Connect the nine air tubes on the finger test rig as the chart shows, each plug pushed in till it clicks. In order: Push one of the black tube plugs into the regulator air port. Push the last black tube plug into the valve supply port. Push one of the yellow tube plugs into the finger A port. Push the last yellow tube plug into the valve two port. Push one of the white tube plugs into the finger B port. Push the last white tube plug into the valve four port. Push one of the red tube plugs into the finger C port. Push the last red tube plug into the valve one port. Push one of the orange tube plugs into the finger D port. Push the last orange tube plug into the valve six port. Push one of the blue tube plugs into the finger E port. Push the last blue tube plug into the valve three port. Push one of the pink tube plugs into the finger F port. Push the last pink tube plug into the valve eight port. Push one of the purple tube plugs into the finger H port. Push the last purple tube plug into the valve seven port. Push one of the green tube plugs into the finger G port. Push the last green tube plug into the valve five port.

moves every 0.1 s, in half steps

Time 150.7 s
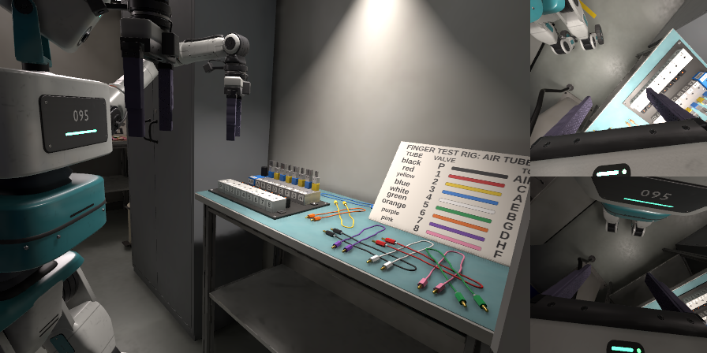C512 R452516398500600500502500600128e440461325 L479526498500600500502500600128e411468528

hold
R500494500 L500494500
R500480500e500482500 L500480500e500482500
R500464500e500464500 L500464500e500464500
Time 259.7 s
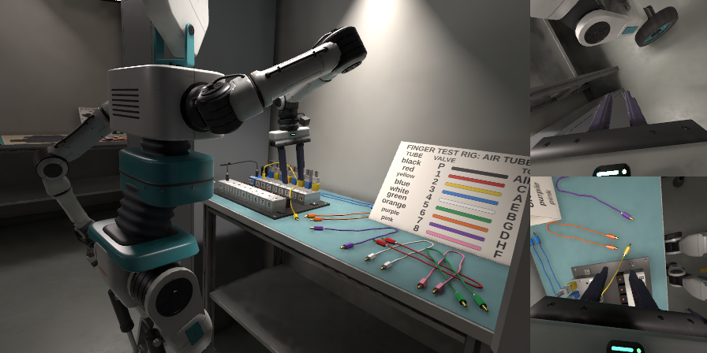C512 R530562512515599500409514461050e546467447 L374678543548585521420552471030e338553496

R509506469466514498500
R509506469466514498500e484500550
R509506469466514500500e485504548
R509506469468514500500e487512548
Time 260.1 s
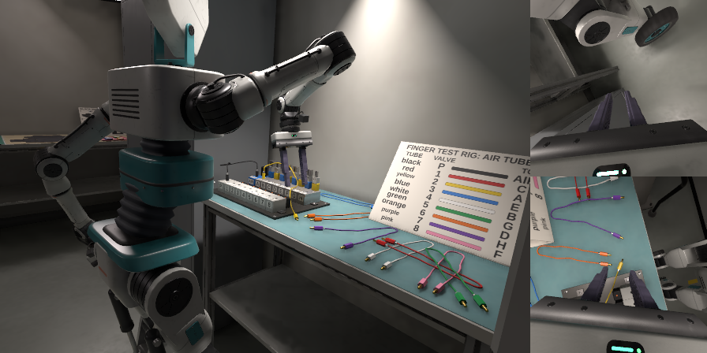C512 R532563505514595472405505469050e542468458 L374678543548585521420552471030e338553496

R507510471468514498500
R507522475466512498500
R506532479465510496500
R504548483465506494500
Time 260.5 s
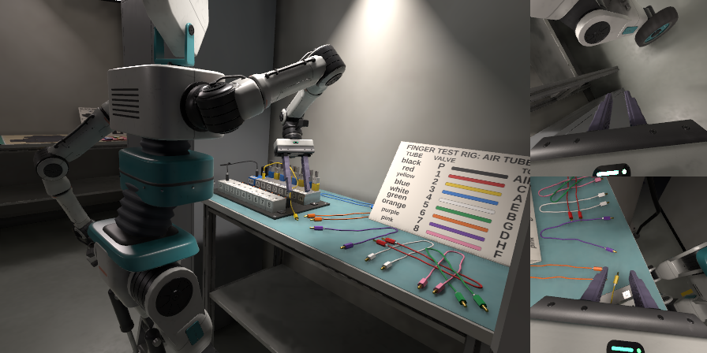C512 R533567500512586450403500477050e540475471 L374678543548585521420552471030e338553496

R503554490467502494500
R499536494479500494500
R500512498
hold
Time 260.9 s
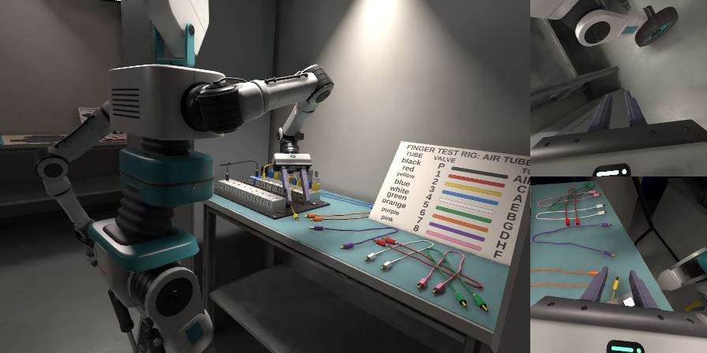C512 R533575498514574434402500479050e536484481 L374678543548585521420552471030e338553496

hold
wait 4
R502500500
hold
hold
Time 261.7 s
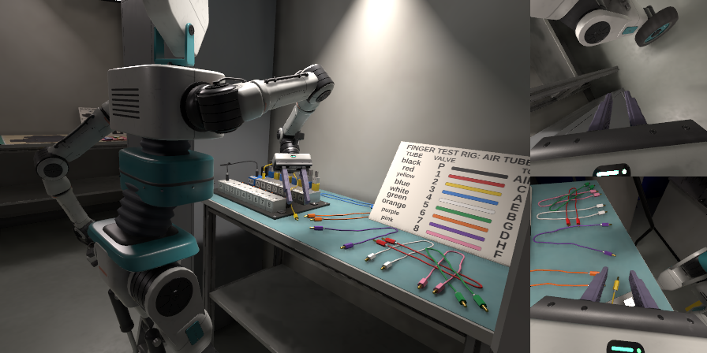C512 R534575498515574435402500478050e536484480 L374678543548585521420552471030e338553496

hold
R500500500500500500473
hold
hold
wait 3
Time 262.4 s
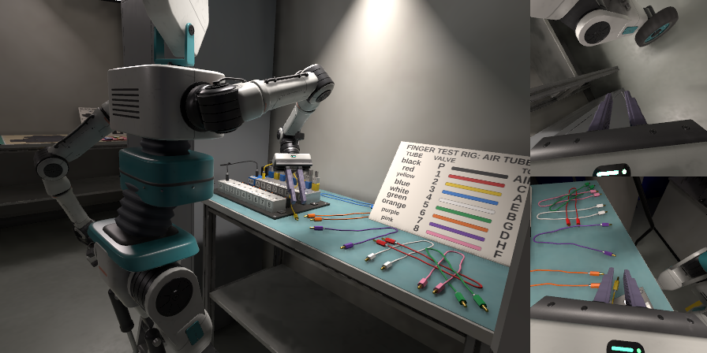C512 R534575498515574435402500478023e536484480 L374678543548585521420552471030e338553496

R498512504500506500500
R497536512500514500500
R498548516500516500500
R500546516500514500500e501554512
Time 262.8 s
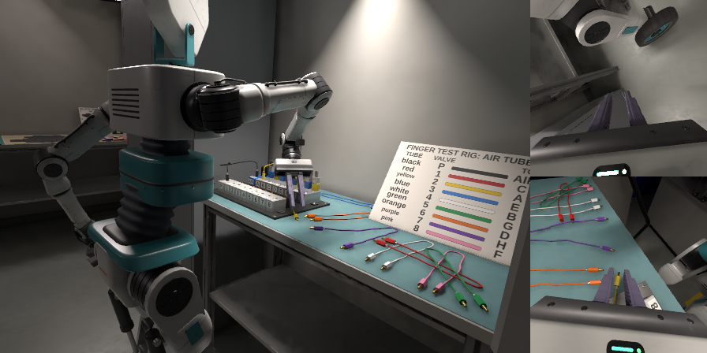C512 R533582500509574433401500487023e536490483 L374678543548585521420552471030e338553496

R499540512500508500500
R499534506
R498522504502500500500
R500510502
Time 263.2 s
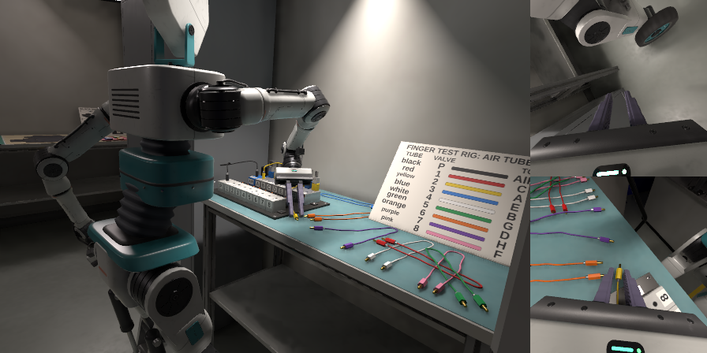C512 R533589502506574433400500490023e535498484 L374678543548585521420552471030e338553496

hold
hold
R502504502502500500477
hold
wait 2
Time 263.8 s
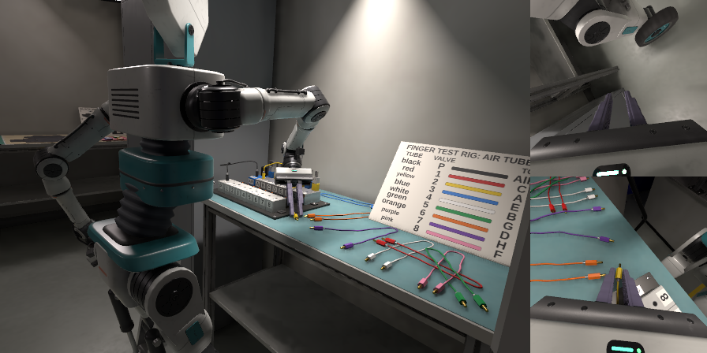C512 R533589502506574433400500490018e536498484 L374678543548585521420552471030e338553496

R502506500
hold
hold
R502506500500500500500
hold
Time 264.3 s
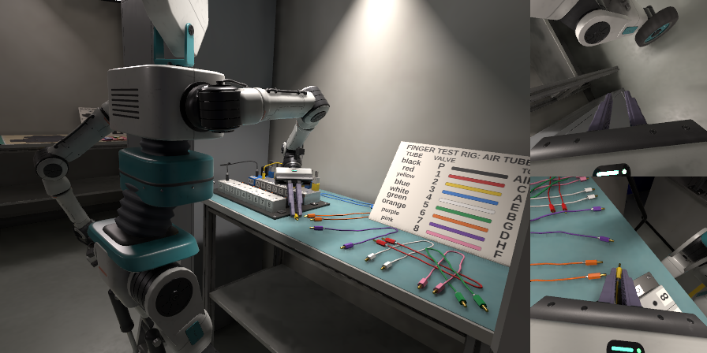C512 R533589502506574433400500491012e535498484 L374678543548585521420552471030e338553496

hold
R499468506514498498500
R496430517526496497500e523418455
R489414527532494496500e516406450
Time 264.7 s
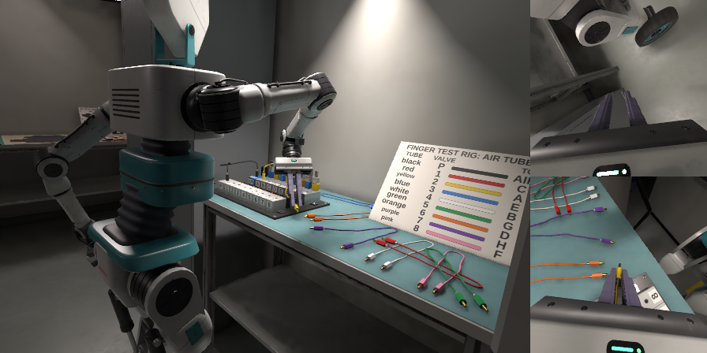C512 R532579504509582444401503488012e538489480 L374678543548585521420552471030e338553496

R482422534533492492500e505416457
R480428540533492488500e496426464
R481432542533492486500
R481436542533492486500
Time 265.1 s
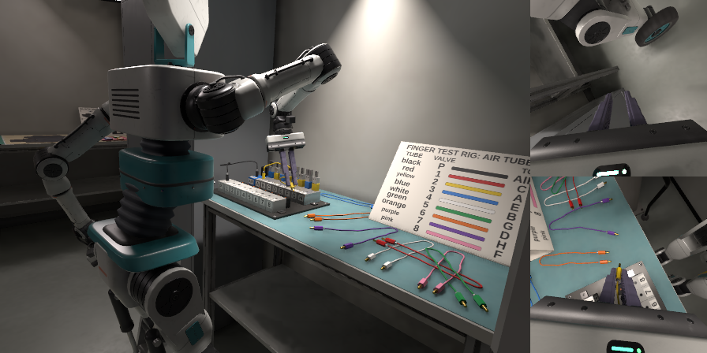C512 R528563513521592468403516484012e538472471 L374678543548585521420552471030e338553495

R481436542532492484500
R481434542532494482500
R481434542530494482500e474446481
R481434542530496482500e468446484
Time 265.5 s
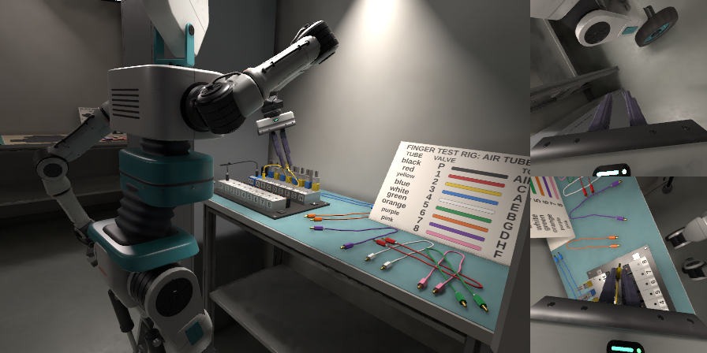C512 R524549523534594492407533485012e534460466 L374678543548585521420552471030e338553496

R481432542532496480500
R480432540532496480500
R480432540532496480500
R481432542532498482500
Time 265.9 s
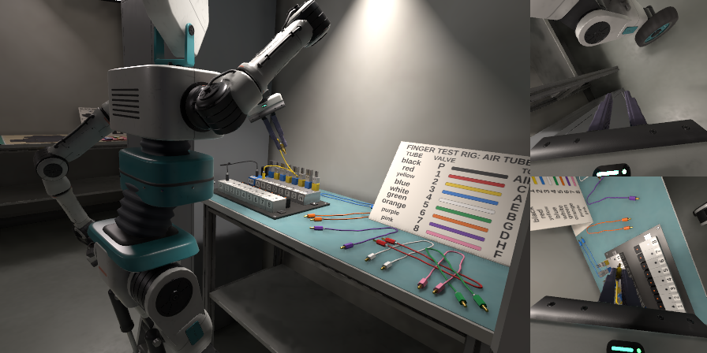C512 R519533532548586516413549493012e527450462 L374678543548585521420552471030e338553496

R479432545532496484500
R471436550533494486500e465468490
R464444554535490488500e462470498
R449456566533486492500e469482508
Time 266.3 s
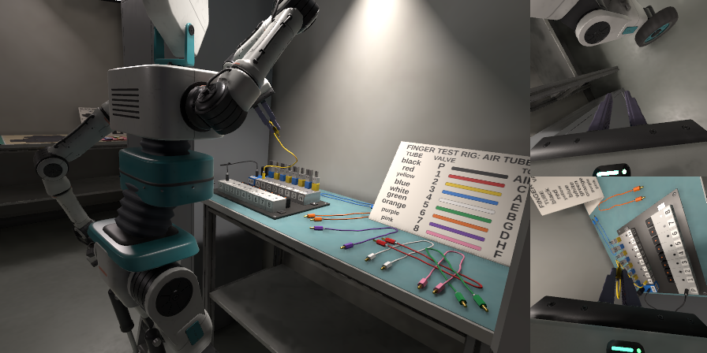C512 R513521542554576537418558502012e519443461 L374678543548585521420552471030e338553496

R438468576532482498500e474494519
R429476585530478503500e479502527
R421480588527476507500e484506532
R419484586524476513500e490514535
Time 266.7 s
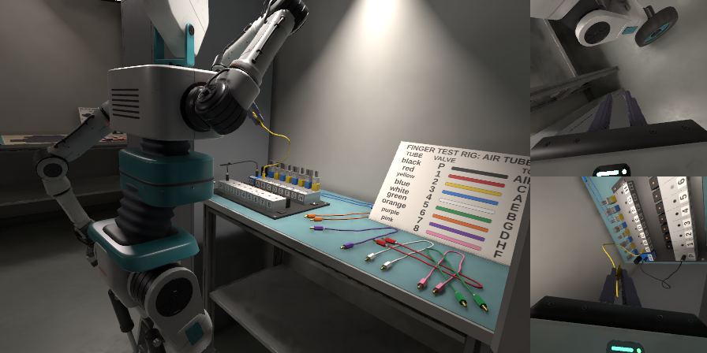C512 R495515562544565563416555502012e513443467 L374678543548585521420552471030e338553496

R419486586520476516500e494518535
R417488584516476518500e494524539
R415492582513478523500e495528543
R416514572507482527500e496536549
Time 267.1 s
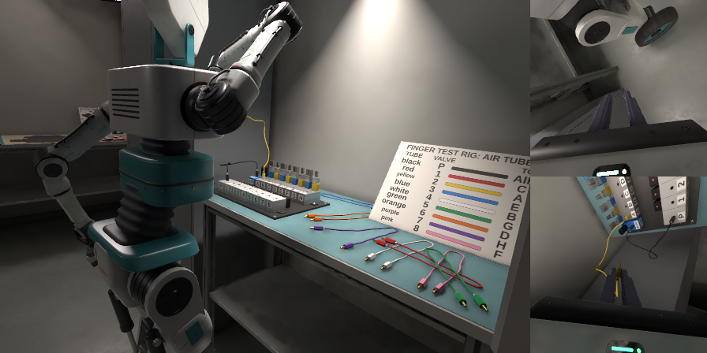C512 R477513580523563575409541493012e511448476 L374678543548585521420552471030e338553496

R420540555501486528500
R433572528495492527500
R448594502489498525500
R460604484487502524500e504542532
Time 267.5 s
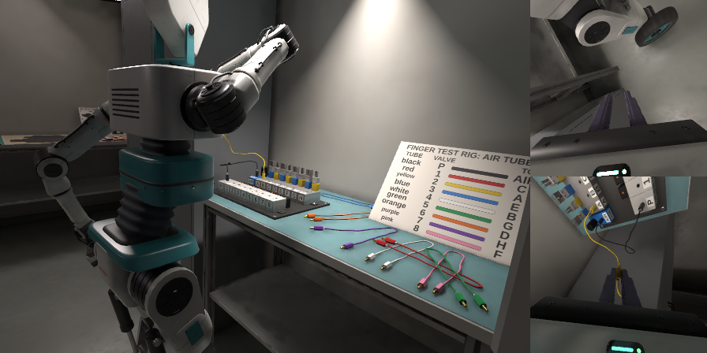C512 R463530585506569572403522488012e511458486 L374678543548585521420552471030e338553496

R473604471488504521500
R498586446494508519500
R525564423498512514500
R544544410501514512500
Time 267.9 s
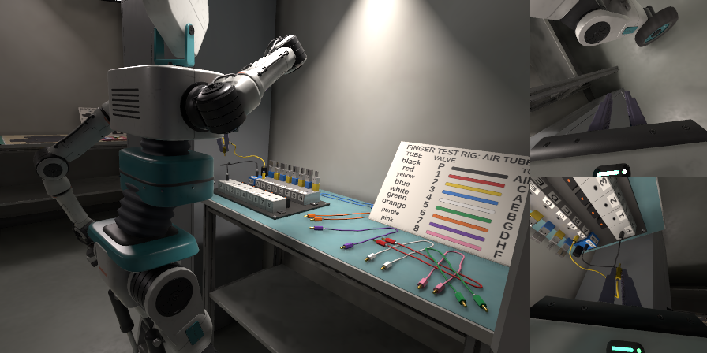C512 R464547571502572569401509494012e517465487 L374678543548585521420552471030e338553496

R552532411505514509500e557506457
R555534415507514509500e556514459
R550540424507514509500
R536556448505512507500
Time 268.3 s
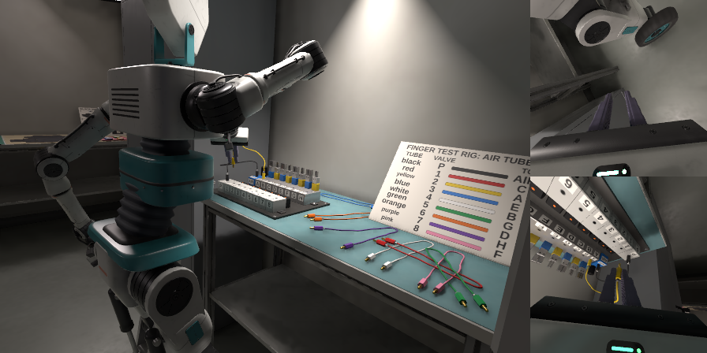C512 R475555554504568573400501504012e530469478 L374678543548585521420552471030e338553496

R525570473502508504500
R524562499e515550510
R526544515e510532503
R517524512500500500500e506516499
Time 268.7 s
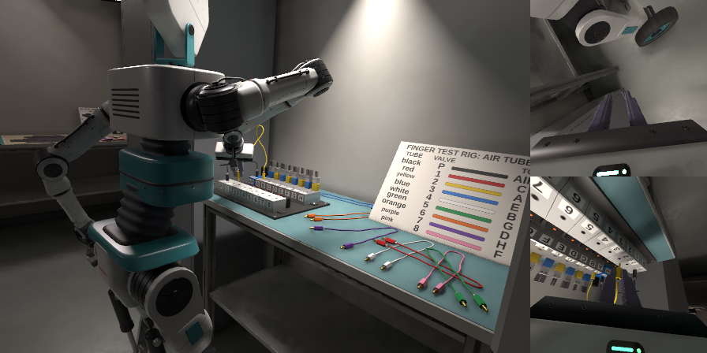C512 R480567554505568573400500507012e535480480 L374678543548585521420552471030e338553496

hold
R500500502
hold
hold
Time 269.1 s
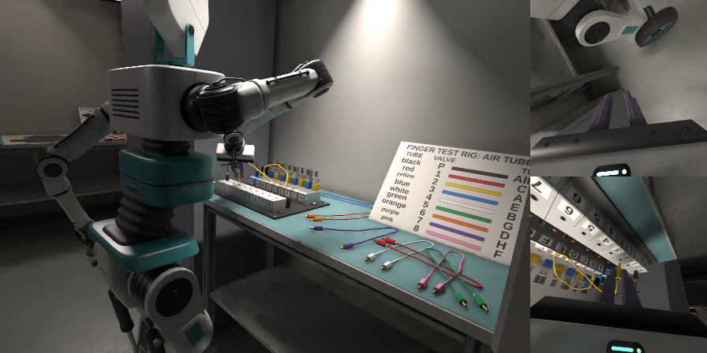C512 R481568554505568574400500507012e535481480 L374678543548585521420552471030e338553496

hold
hold
hold
R498498500
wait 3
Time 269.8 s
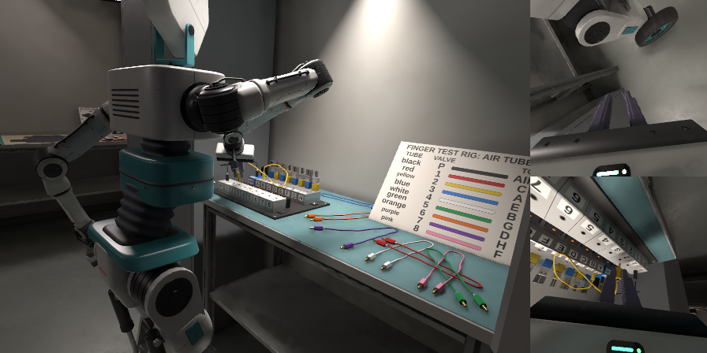C512 R480567554505568573400500507012e535481480 L374678543548585521420552471030e338553496

R500506502
R498510502502500500500
R498512502
R500512500
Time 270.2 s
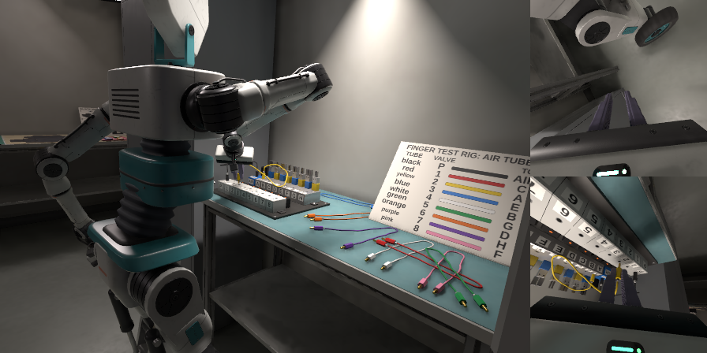C512 R480569555505567574400500507012e535483481 L374678543548585521420552471030e338553496

R502508502
R500506504
R500506504
R500506504
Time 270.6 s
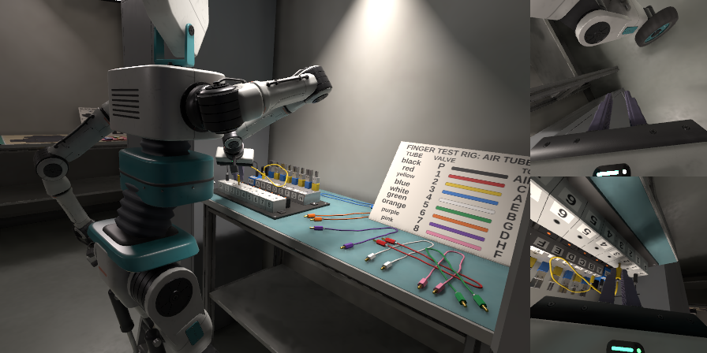C512 R480571555505567574400500507012e535484481 L374678543548585521420552471030e338553496

R500506504
R500506500
R500506498
R498508500
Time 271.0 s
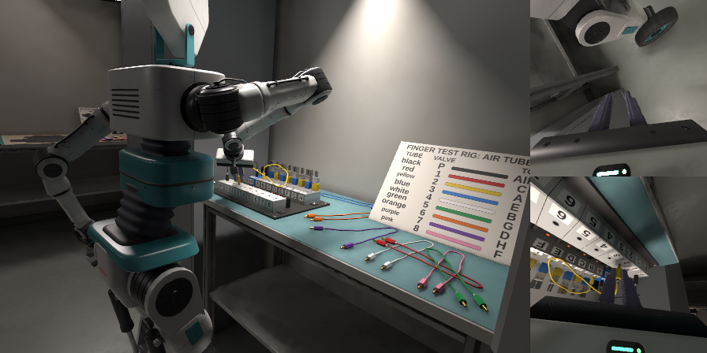C512 R481572555505567574400500507012e535486482 L374678543548585521420552471030e338553496

hold
hold
R498512500
R498520500
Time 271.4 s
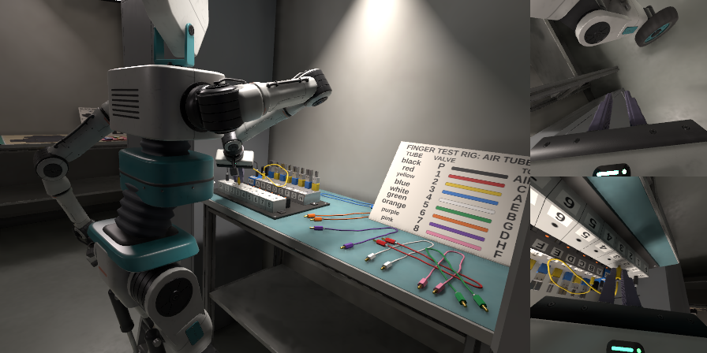C512 R481573555506566575400501507012e535487482 L374678543548585521420552471030e338553496

R498524500e495512509
R498528500
R500534500
R500538500
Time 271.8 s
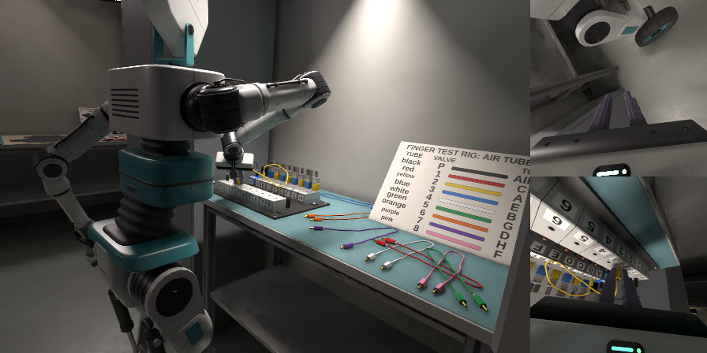C512 R481575556505565576400501507013e535488483 L374678543548585521420552471030e338553496

R500530498
hold
hold
R500520496
R500510496
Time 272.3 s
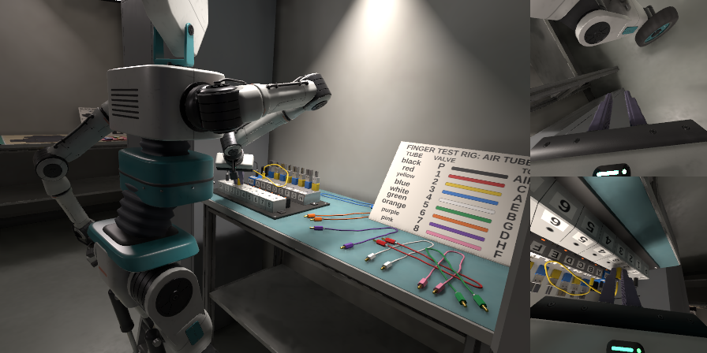C512 R481575556505565576400500507012e536489483 L374678543548585521420552471030e338553496

R500504496
R498498496
hold
R498496496
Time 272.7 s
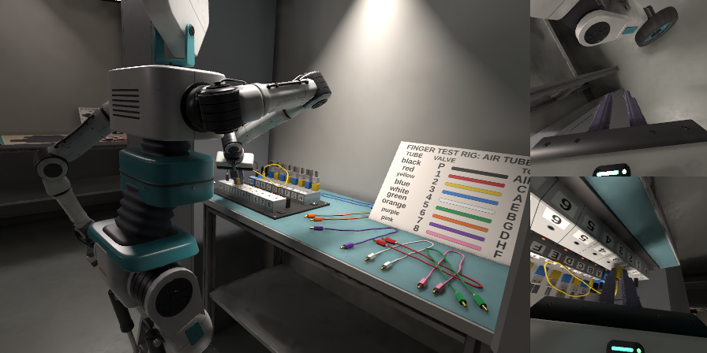C512 R481575556505567574400500507012e535488483 L374678543548585521420552471030e338553496

hold
hold
R500496496498500500510
hold
hold
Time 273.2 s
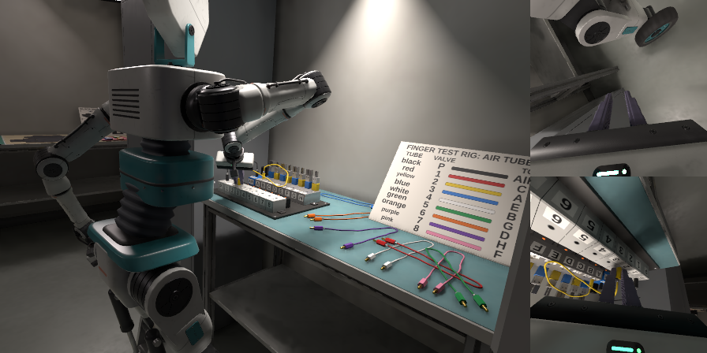C512 R481575556505567574400500507012e535488482 L374678543548585521420552471030e338553496

hold
hold
R500498498
R499492492
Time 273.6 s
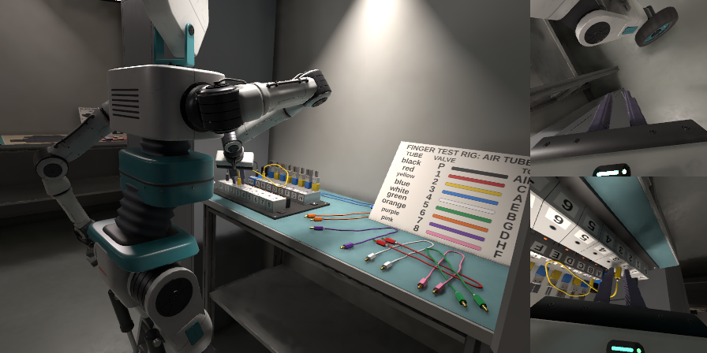C512 R480574555505567574400500507022e535487482 L374678543548585521420552471030e338553496

R497474478e505474487
R498454468e505458477
R498438468e505446469
R499428472500500500500e502438464
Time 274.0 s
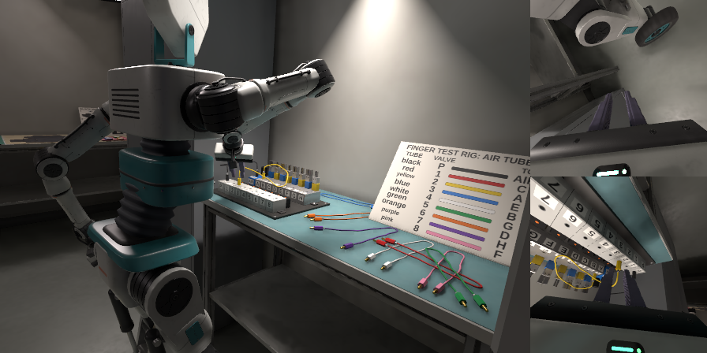C512 R480565549505567574400500507022e536479478 L374678543548585521420552471030e338553495

R497420478e497430458
R498414486e493428453
R497412492e490430447
R498432496e491450457
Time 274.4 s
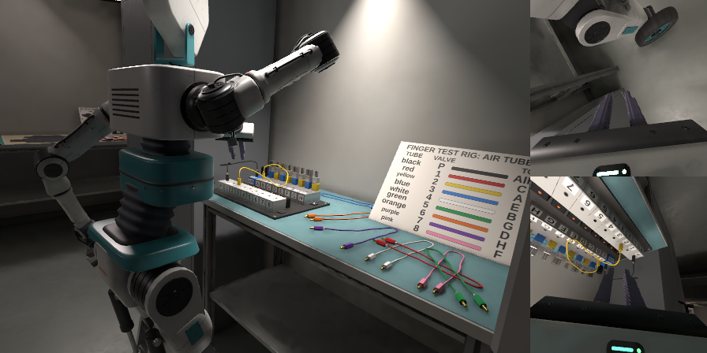C512 R480546546505567574400500507022e535463467 L374678543548585521420552471030e338553496

R500468500e496478480
Re500496496
hold
hold
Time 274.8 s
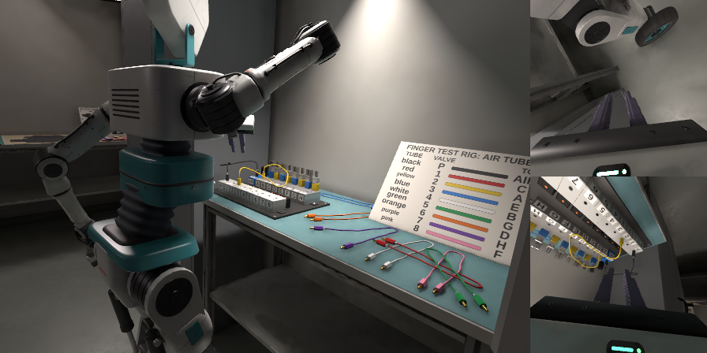C512 R480542546505567574400500507022e534460464 L374678543548585521420552471030e338553496

hold
hold
R500502500
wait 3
B499500495
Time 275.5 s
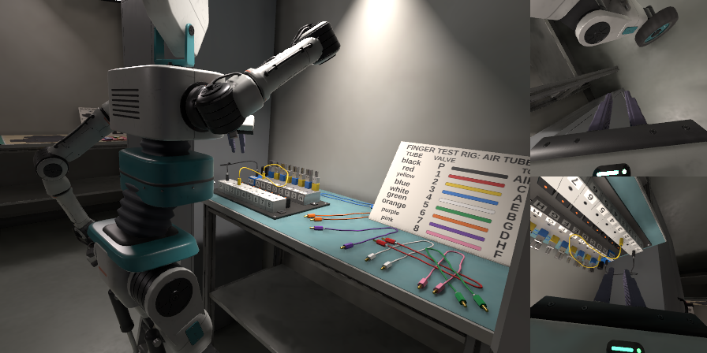C512 R480542546505567574400500507022e535461464 L374678543548585521420552471030e338553496

B499500480
R502500498 B500500463
B501500453
L502500502 B500500455
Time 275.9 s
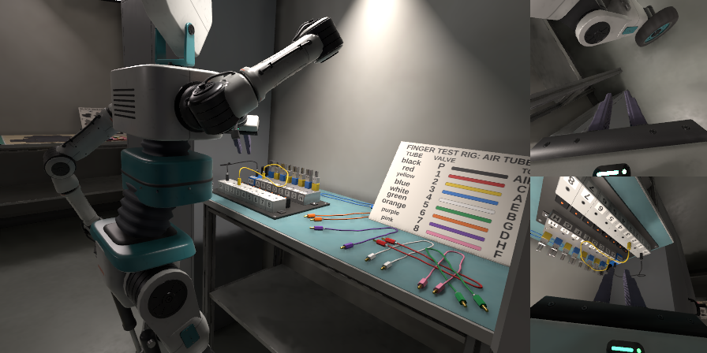C512 R488542540512567573401500516022e534461454 L382678548550585516417552479030e341553504

B500500467
B500500485
L498500498
R500500502
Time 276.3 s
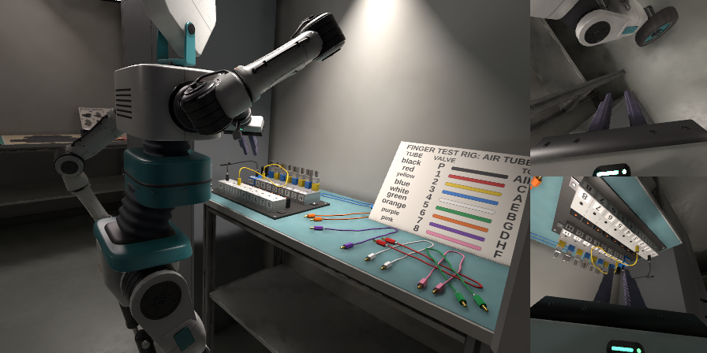C512 R492542536517567572403500522022e533461447 L387678551551585513416552485030e344553509

hold
hold
hold
R534506464488506501503
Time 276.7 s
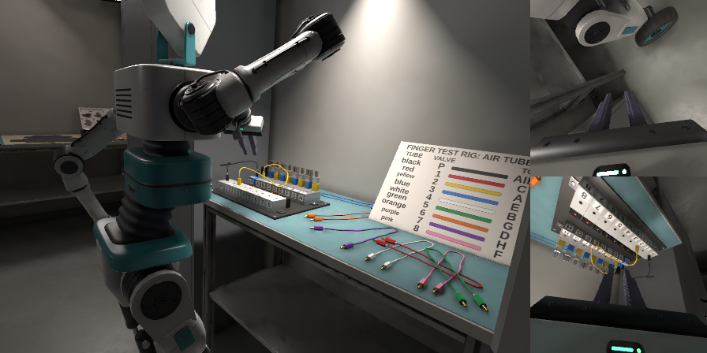C512 R493542535517568571403500523022e533461447 L387678551551585513416552484030e344553509

R566510428476514505504
R579510412473516507500e507482403
R575512413475516507507e503488405
R573512415476516505500e504500409
